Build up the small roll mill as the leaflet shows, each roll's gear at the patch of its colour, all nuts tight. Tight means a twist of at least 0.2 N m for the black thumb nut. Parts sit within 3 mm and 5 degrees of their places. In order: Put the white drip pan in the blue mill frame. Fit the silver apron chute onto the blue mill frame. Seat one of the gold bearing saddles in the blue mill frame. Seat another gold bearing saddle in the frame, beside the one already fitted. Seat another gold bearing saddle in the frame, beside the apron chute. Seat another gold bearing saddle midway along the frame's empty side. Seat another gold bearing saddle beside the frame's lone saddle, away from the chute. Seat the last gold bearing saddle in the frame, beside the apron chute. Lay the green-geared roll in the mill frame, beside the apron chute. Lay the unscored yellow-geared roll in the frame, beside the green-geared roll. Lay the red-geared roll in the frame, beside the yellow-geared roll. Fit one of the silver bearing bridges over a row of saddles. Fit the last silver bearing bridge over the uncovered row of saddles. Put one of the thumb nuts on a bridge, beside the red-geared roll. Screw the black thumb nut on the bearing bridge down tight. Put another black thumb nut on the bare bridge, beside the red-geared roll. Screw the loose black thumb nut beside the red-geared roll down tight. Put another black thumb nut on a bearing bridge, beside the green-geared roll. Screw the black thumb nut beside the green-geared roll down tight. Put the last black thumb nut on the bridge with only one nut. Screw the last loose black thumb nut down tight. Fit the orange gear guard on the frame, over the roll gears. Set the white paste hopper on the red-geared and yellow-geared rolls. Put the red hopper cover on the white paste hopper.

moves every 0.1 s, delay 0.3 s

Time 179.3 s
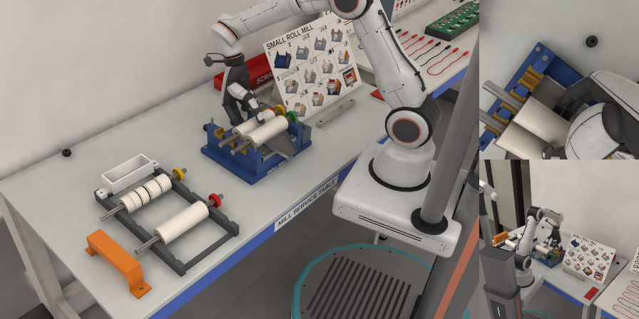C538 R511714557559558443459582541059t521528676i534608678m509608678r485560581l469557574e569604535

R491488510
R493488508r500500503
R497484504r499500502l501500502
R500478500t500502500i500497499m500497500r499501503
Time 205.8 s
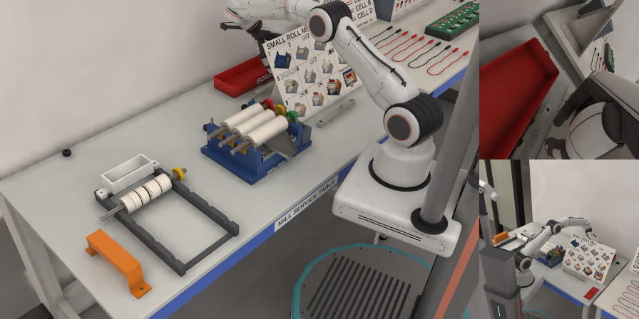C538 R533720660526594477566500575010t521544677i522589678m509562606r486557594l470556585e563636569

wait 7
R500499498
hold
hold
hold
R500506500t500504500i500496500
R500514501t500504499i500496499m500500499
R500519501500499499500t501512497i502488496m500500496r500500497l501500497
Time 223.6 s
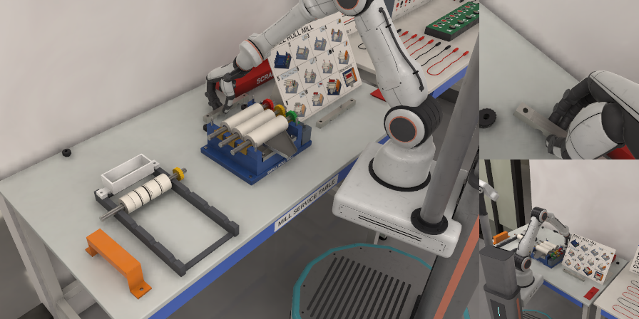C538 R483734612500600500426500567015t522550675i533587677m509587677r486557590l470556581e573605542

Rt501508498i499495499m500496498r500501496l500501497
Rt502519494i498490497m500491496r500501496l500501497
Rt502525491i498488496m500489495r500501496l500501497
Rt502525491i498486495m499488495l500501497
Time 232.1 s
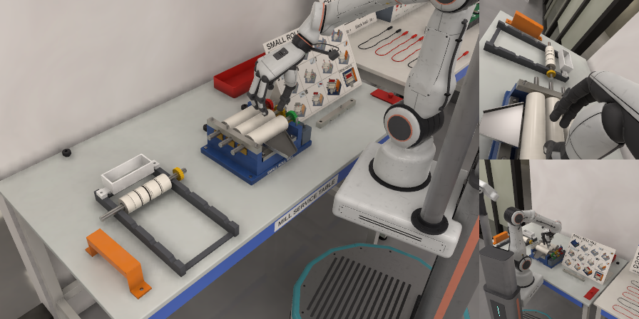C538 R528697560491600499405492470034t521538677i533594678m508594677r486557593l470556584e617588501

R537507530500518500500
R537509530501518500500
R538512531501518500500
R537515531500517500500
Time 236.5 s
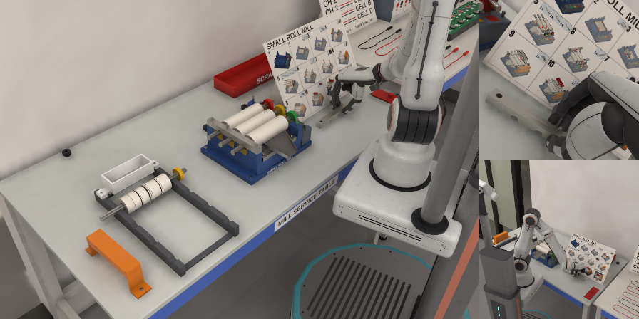C538 R590731613486598513428481567014t521548676i534584678m509584678r486557586l470557578e617590528

R480473476499483501500
R479477476499482501500r499501497l500501497
R477477476499481500500
R477478478498481500500m500487494r500502498
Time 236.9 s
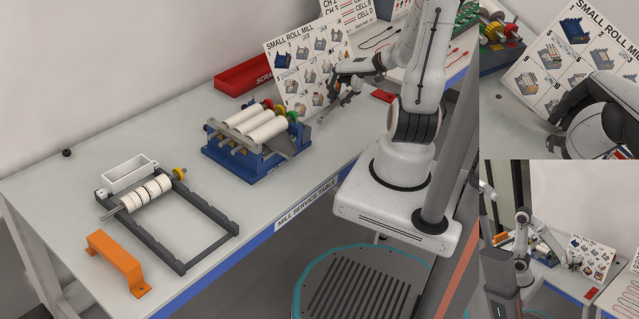C538 R583720604484598511417480552014t521548676i534584678m509584678r486558582l469558574e614588515

R476479480498481501500
R475481481498481501500
R474483482499481501500r499502499
R473485483499481501500
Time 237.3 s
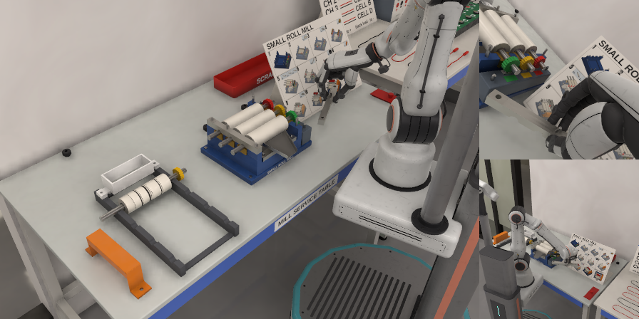C538 R573710594482598506405481526014t521548676i534584678m510584678r486560580l469559573e613587508

R472486485499481501500
R472486486498482501500
R471485487498482501500
R470486489499481501500
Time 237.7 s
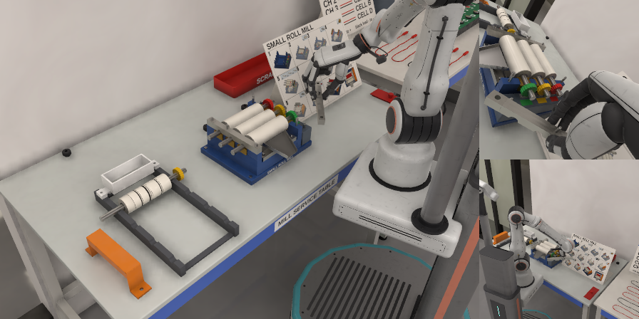C538 R562704587482598502402482499014t521548676i534583678m510584678r485561579l469559572e613587507

R469486490499481501500
R469486492499482501500
R468487493499482501500
R467491494499482501500
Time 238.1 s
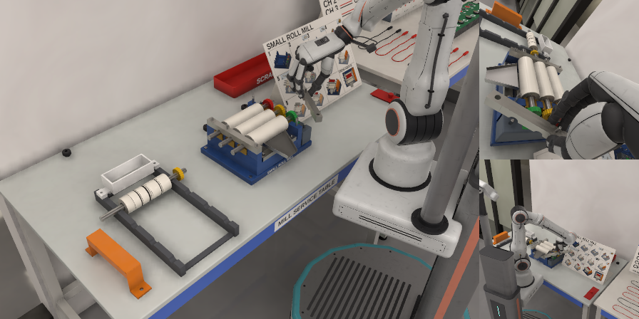C538 R549698581483598496406482472014t521548676i534583678m510584678r485561579l469559572e612588513

R466496495498482501500
R467500496498482501500
R470504498499484501500
R475506499500487501500t504529489i497485494
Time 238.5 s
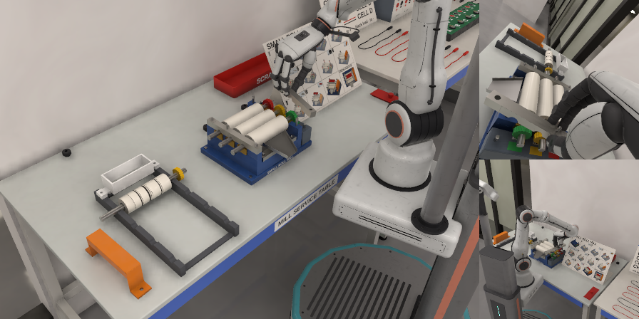C538 R535694578485598491417482447014t521548676i534583678m510584678r485561579l469559572e606589523

R482507499500490501500
R490506499499495501500
R496502500500498501500
R500499500
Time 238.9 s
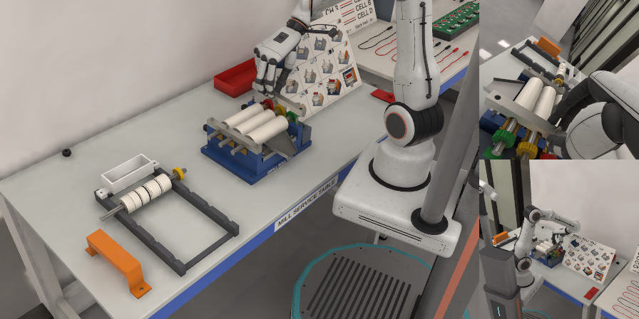C538 R524697578487598487430482431014t521548676i534583678m510584678r485561579l469559572e598592533

hold
hold
R500501499500501498500
R500504499500502495500
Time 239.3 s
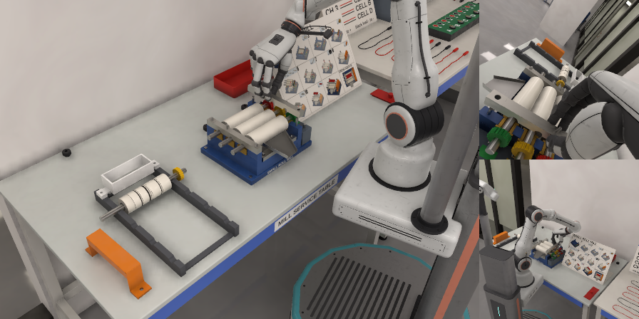C538 R523698578487598487431482430014t521548676i534583678m510584677r485561579l469559572e597593534

R499506499500502495500
R500507499501501497500
R501508499t505530489m498488495
R501506499
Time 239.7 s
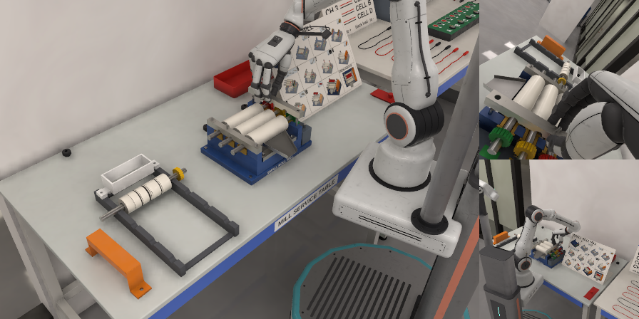C538 R523700577492599487429485431014t522548676i534583678m510584677r485561579l469559572e596593535

R501503500500500500500
hold
hold
hold
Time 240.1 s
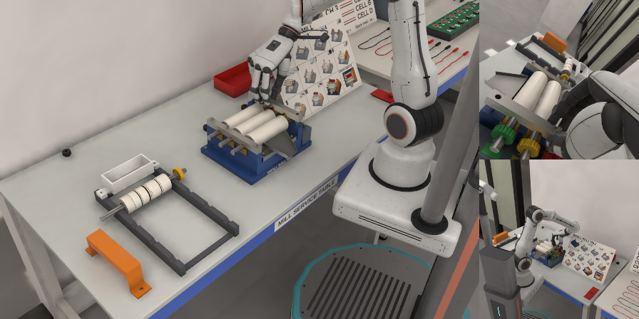C538 R523703577493599488428487432014t522548676i534583678m509584678r485561579l469559572e596594535

R501503500
R501508500t504523492i497489496m500491496
Rt501508498i499496499m500497499
Rt500499500i500501500m500501500
R501502499t500499500i501502500m500501500
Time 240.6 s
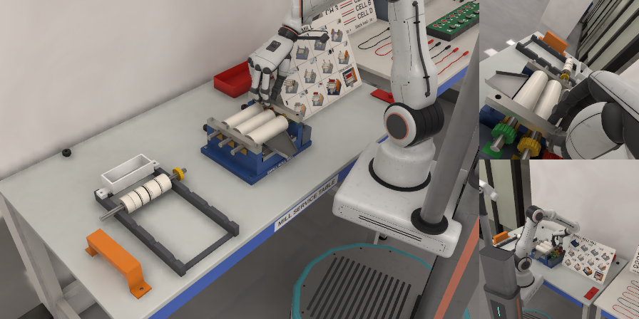C538 R523705578493599488428487431014t521548676i534583678m509584678r485561579l469559572e595594536

Rt500499499i501503500m500502500
Rt500499499i500504500m500503500
Rt500495500i500508501m500507501r500499502l500499502
Rt500494500i500509501m500509501
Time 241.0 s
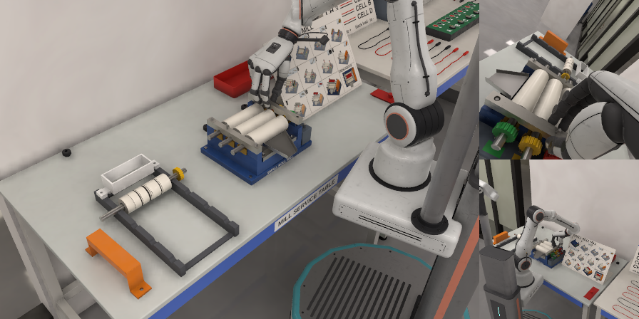C538 R523705578492599488428486432018t521545677i534584677m509584677r485561579l469559572e595594536

Rt500496500i500510501m500510501r500497508l501497507
Rt500499500i500508501m500509502r500498506l501499504
Rm500507502r501496507l502497505
Rm500505502r500498505l501498504
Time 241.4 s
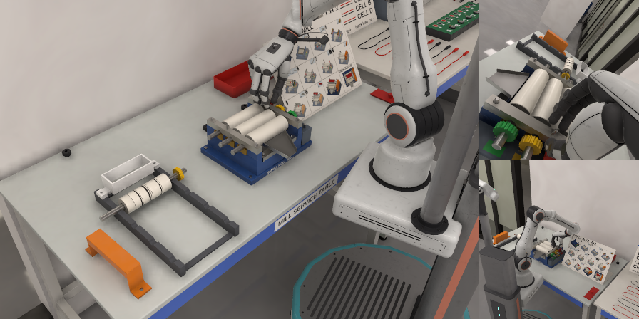C538 R523705578493599488428486432028t521541676i534590678m509588676r486560581l468558574e595594536

Ri500500501m500504502l501498504
Ri500499500r500500503
Ri500498500m500503503r500501502l501500502
R500500499r500501502l500501502
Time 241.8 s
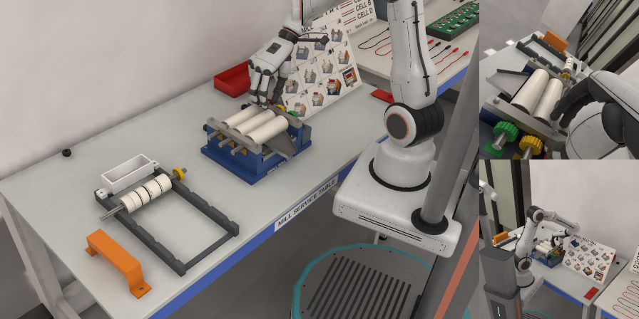C538 R523705578492599488428486432033t521540676i534596678m509594677r486556590l470555581e595594536

R500491499i500498499r500501502
R499481499t500496501i500502500m500507502l500501501
R494475501t500495500i500503500m500503499
R486477502501500499500m500500498
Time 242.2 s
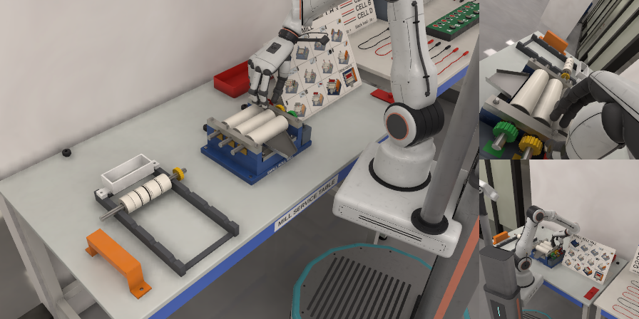C538 R523705578492599488428486432033t521540676i534594678m509595679r486557593l470555584e596594536

R472486503502500498500
R460496505502499498500
R452504507503499498500
R448509507504499499500
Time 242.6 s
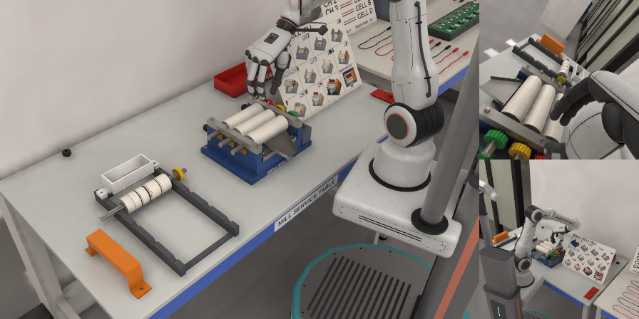C538 R518695578493599489428488432040t521536676i534597678m509598678r486557594l470555584e594594534

R451517506504500499500
R455527506504500500500
R461535505503500501500
R465541504503500501500
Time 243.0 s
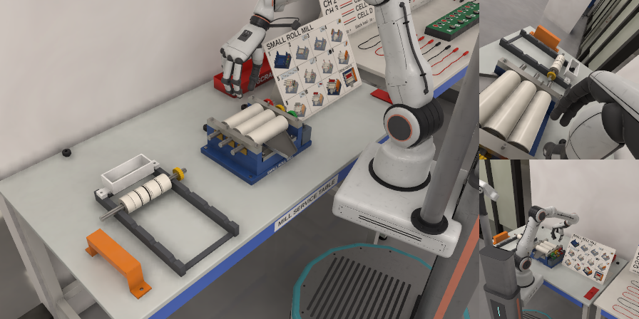C538 R497698582498600493429494430040t521536676i534597678m509597678r486557594l470555584e581601542

R469540504503500501500
R472536504503500501500
R478528503503500501500
R486519502
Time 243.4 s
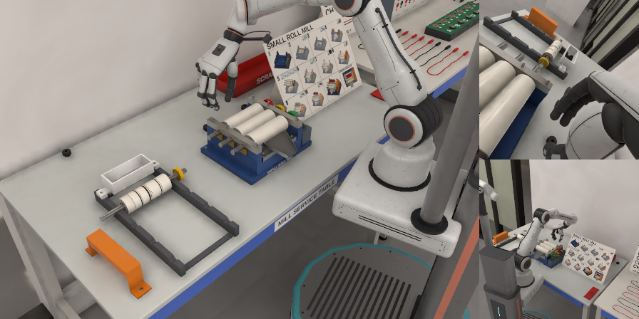C538 R480714584501600497429498429040t521535676i534597678m509597678r486557594l470555584e568612549

R494508501
R499502501
hold
hold
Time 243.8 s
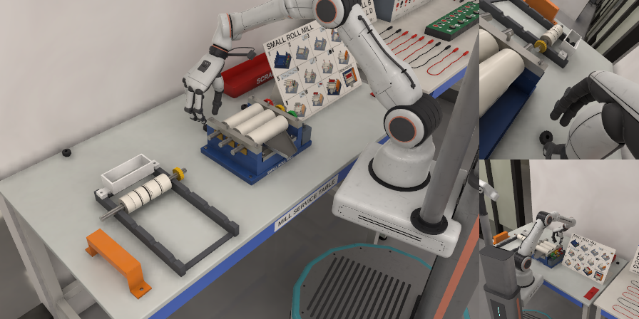C538 R472724585502600499429500429040t521535676i534597678m509597678r486557594l470555584e563618552

R501506500501500501500
R502512499501499501500
R502517499
R501517500t500503500i500496500m500497500
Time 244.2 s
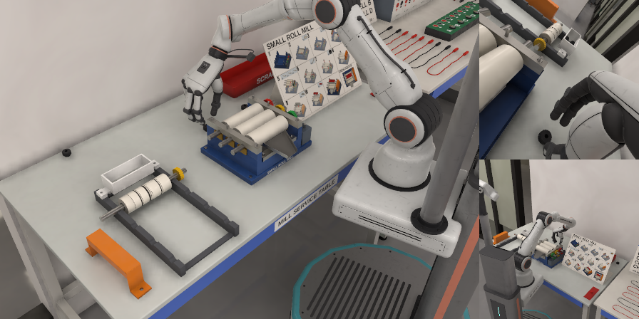C538 R471725585500600500429500429040t521535676i534597678m509597678r486557594l470555584e563618552

R501515500t500505500i500494500m500495500
R501511499m500495500
R501505500t500504500m500496500
Rt501501500i500498500m500499500
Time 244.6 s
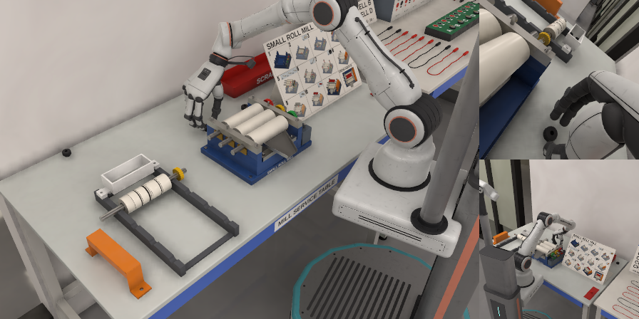C538 R472732585500600500430500429038t521537676i534595678m509596678r486557594l470555584e561621553

Rt501509498i499495498m500495498r500500497l500500498
Rt501500500i500499500m500499500r499500500l501500500
Rt500506499i500497499m500496499r500500498l500500499
Rt500505499i500497499r500500496l501501496
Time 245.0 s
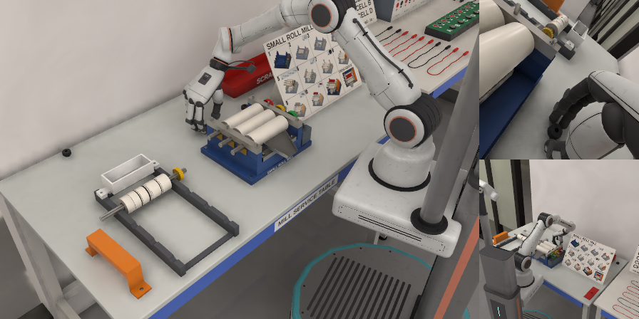C538 R472735586500600500430500429029t521541676i533590678m509592678r486557594l470555584e561621553

R500498499t499498501i500502500m500501500r500500501l500500501
Rm500503501
Rt500495501i500504501r500500503l500500503
Rt500498501i500501501r500500501l500500501
